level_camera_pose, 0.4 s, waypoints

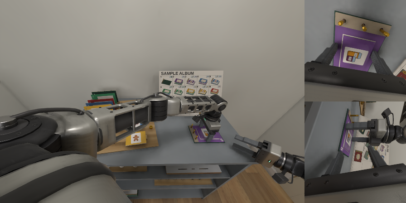R 399 441 266, -68 22 70, -31 -95 0, 62. L 296 485 353, 5 100 0, 0 0 100, 87. Base. Camera 504, 0 60 80, 100 0 0
R600610316432522570469405500062 L574621338505600500500500600087 B500500500

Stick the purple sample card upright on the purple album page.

R600610317432522570469405500062 L574620338505600499500501600061
